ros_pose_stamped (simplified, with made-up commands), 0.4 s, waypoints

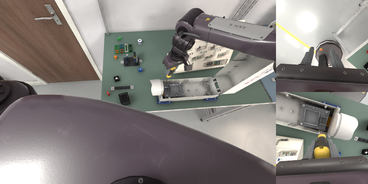R 519 -18 1045, 0 0 -100, -69 72 0, 31. L 108 539 1054, 0 0 -100, 87 -50 0, 44. Base. Head 20 66. Camera 109 24 1598, 38 14 -91, 34 -94 0
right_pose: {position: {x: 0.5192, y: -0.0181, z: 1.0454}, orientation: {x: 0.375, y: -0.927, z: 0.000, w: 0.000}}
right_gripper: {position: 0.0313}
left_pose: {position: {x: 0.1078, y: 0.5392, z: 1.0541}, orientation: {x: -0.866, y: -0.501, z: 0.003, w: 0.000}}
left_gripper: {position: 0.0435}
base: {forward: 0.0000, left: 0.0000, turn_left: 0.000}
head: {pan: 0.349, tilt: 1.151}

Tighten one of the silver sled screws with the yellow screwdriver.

right_pose: {position: {x: 0.5195, y: -0.0201, z: 1.0417}, orientation: {x: 0.079, y: -0.997, z: 0.001, w: 0.000}}
right_gripper: {position: 0.0000}
left_pose: {position: {x: 0.1082, y: 0.5388, z: 1.0545}, orientation: {x: -0.866, y: -0.501, z: 0.003, w: 0.001}}
base: {forward: 0.0001, left: -0.0001, turn_left: 0.000}
